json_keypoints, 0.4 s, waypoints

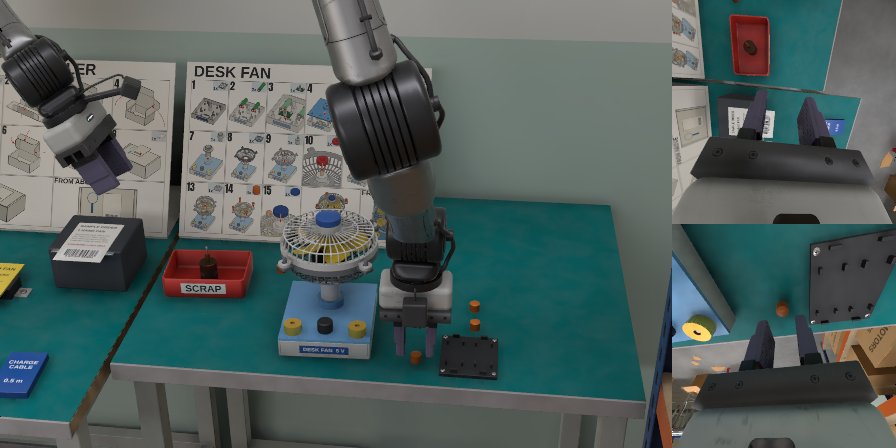R 197 -289 43, 1 0 -100, 74 -67 0, 29. L -55 89 231, 35 -33 -88, -74 -68 -4, 40. Base. Camera -536 -1153 873, 50 71 -49, 81 -59 -3
{"right": {"points": [196.7, -289.2, 163.1, 179.2, -273.0, 43.0, 215.5, -305.7, 43.2]}, "left": {"points": [-96.1, 128.2, 336.7, -76.6, 68.7, 230.1, -32.8, 109.0, 232.2]}, "base": [0.0, 0.0, 0.000]}

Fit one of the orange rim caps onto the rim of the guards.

{"right": {"points": [198.5, -290.7, 141.8, 180.2, -274.2, 21.9, 216.5, -306.9, 21.8]}, "left": {"points": [-96.0, 128.0, 336.6, -76.5, 68.4, 230.0, -32.7, 108.8, 232.1]}, "base": [-0.1, 0.1, 0.000]}
